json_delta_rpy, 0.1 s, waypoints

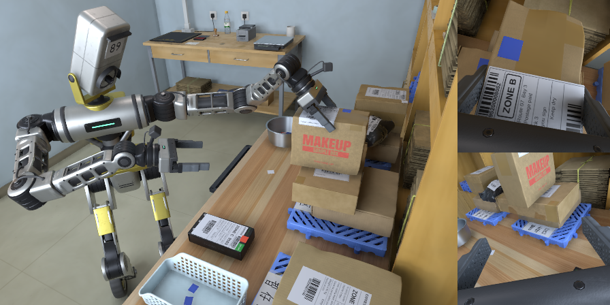R 415 271 295, 9 97 -21, 100 -9 0, 110. L 449 674 336, 48 51 -71, 73 -68 0, 98. Camera 1176 141 783, -81 23 -54, 31 95 -7

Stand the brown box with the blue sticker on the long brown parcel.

{"right": {"position": {"x": -0.1, "y": 0.8, "z": -0.2}, "rotation": {"roll": 0.3, "pitch": 0.2, "yaw": 0.0}}, "left": {"position": {"x": 4.5, "y": 24.1, "z": -0.5}, "rotation": {"roll": 0.4, "pitch": -0.3, "yaw": 0.2}, "grip": 0.80}}
